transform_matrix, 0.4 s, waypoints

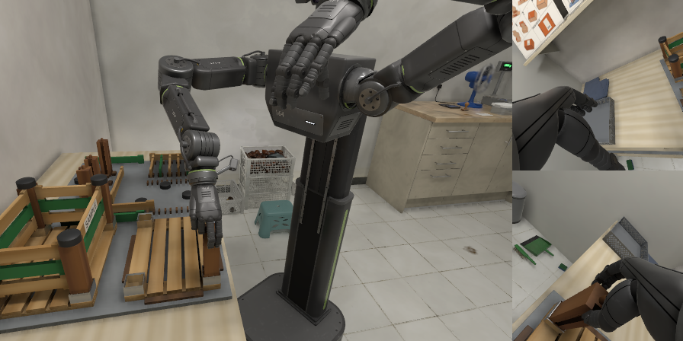R 503 102 158, 0 -1 -100, 45 89 -1, 31, tips 13 20 103, 20 63 105, 5 63 105, -9 36 47, -18 35 43. L 491 289 499, 0 0 -100, -100 0 0, 81, tips 13 10 103, 18 -89 104, 3 -90 105, -11 -90 102, -24 -88 86. Base. Camera 813 531 570, -65 -64 -42, -72 69 7
right matrix: -0.893 0.451 0.002 0.503 0.451 0.893 -0.015 0.102 -0.008 -0.012 -1.000 0.158; gripper: 0.031; thumb: 0.013 0.020 0.103; index: 0.020 0.063 0.105; middle: 0.005 0.063 0.105; ring: -0.009 0.036 0.047; little: -0.018 0.035 0.043
left matrix: 0.001 -1.000 -0.002 0.491 -1.000 -0.001 -0.001 0.289 0.001 0.002 -1.000 0.499; gripper: 0.081; thumb: 0.013 0.010 0.103; index: 0.018 -0.089 0.104; middle: 0.003 -0.090 0.105; ring: -0.011 -0.090 0.102; little: -0.024 -0.088 0.086
base: 0.000 0.000 0.000

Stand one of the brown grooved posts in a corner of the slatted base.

right matrix: -0.893 0.451 0.001 0.503 0.451 0.893 -0.014 0.100 -0.007 -0.012 -1.000 0.166; gripper: 0.050; thumb: 0.013 0.004 0.104; index: 0.020 0.069 0.105; middle: 0.006 0.069 0.105; ring: -0.009 0.034 0.052; little: -0.018 0.034 0.048
left matrix: 0.000 -1.000 -0.002 0.491 -1.000 0.000 0.000 0.289 0.000 0.002 -1.000 0.499
